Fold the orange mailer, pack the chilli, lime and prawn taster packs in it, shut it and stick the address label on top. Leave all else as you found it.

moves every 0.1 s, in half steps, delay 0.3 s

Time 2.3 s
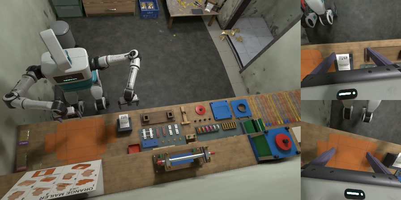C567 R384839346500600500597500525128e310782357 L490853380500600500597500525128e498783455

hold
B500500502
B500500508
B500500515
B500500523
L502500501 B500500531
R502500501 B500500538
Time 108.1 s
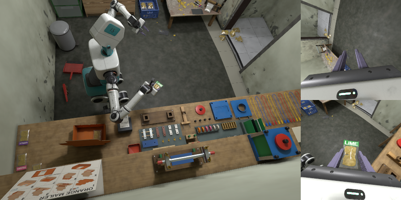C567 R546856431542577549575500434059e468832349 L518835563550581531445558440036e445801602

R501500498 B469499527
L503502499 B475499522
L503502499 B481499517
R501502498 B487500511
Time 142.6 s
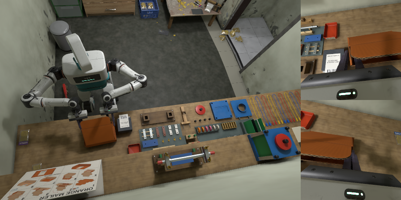C567 R404859327514579440403500477002e319809368 L458859340514579440403500477021e513812419

L519482515486560501500
L526496507485570503500e571556608
L527496505483570502540
L528498503477568497540
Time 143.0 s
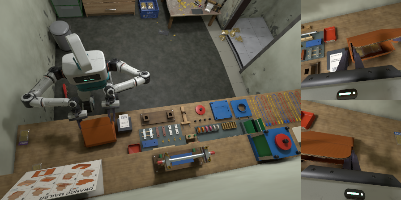C567 R404859327514579440403500477002e319809368 L460850347497575434400499503021e523815433

L530502500471564491540
L524508497464558487540
L521512495458554485540
L512514490458552482531
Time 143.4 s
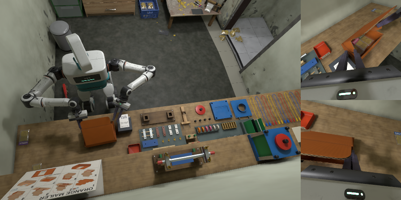C567 R404859327514579440403500477002e319809368 L466850348463564432415506552046e533826453

Re500500500 L501512489456550481500e501536507
L489512487455552483500e498540490
L482514486455554483500e495542472
L474512481456552481500
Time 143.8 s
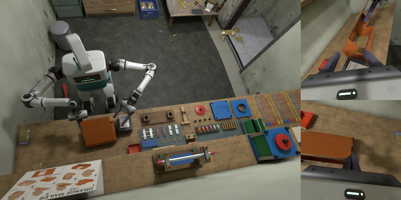C567 R404859327514579440403500477002e319809368 L469852346443548433443535574092e534834460

L467514480459548483500
L449522468474530489500
R500500500498500499519 L435530456490510497472
L451522469
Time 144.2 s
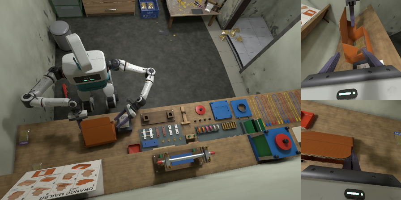C567 R404859327514579440403500477002e319809368 L465855343426537444475562574092e533841454

R498500499500500500500
R500500500 L500500500
hold
hold
